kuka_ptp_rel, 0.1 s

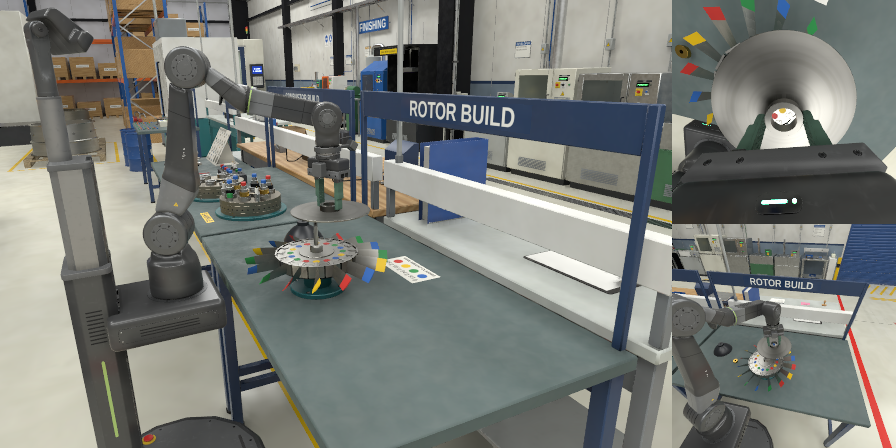R joints 19 20 83 -1 77 138, 452 -210 262, 0 -1 -100, 39 -92 1, 53. Torso joints 472. Base. Camera -49 -1368 593, 39 87 -29, 91 -42 -3

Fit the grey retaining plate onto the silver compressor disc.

PTP_REL {A1 -1.67, A2 -1.14, A3 2.02, A4 0.13, A5 -0.78, A6 0.65}
GRIP(43.2)
